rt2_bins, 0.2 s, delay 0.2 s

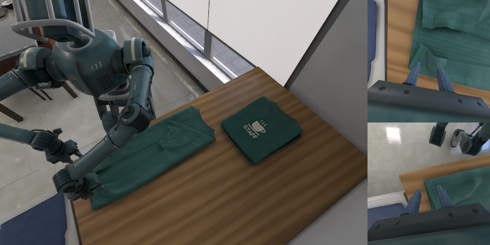R 379 -146 72, -1 0 -100, -46 89 1, 40. L 534 -17 75, -2 -2 -100, -46 89 -1, 41. Base. Camera 694 399 849, -51 -2 -86, 7 100 -6

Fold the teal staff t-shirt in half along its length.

0 129 129 128 128 128 128 162 131 125 128 128 128 128 161 128 128 128
